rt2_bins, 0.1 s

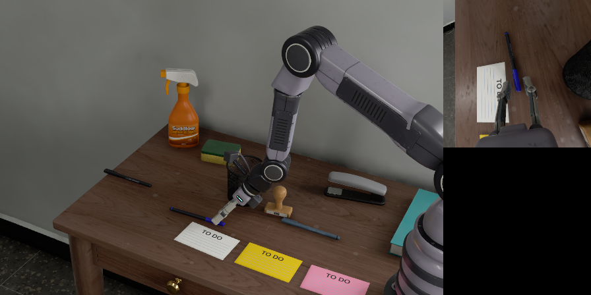R 399 308 28, 33 49 -81, 74 -67 -10, 25. Camera -758 697 972, 80 -27 -53, -30 -95 2

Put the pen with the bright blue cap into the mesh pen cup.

0 129 129 126 128 128 128 186
